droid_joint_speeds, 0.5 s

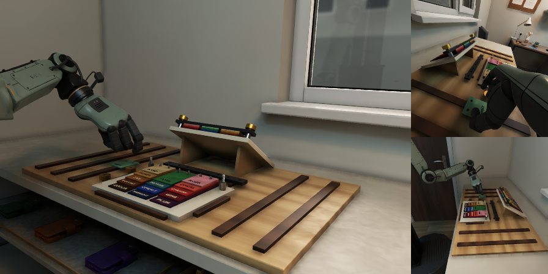R joints -11 12 91 -44 -102 117, 594 -62 63, 36 -13 -92, -32 -95 1, 36, tips 20 18 136, 20 94 137, 8 52 90, -14 48 79. Torso joints 700. Camera -167 -533 277, 93 31 -20, 32 -95 3

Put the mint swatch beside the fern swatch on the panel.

[-0.04, 0.02, -0.13, 0.01, 0.05, 0.10, 0.69, 0.000, 0.000, 0.000, 0.000, 0.000, 0.000, 0.000, 0.000, 0.000, 0.000, 0.000, 0.000, 0.000]
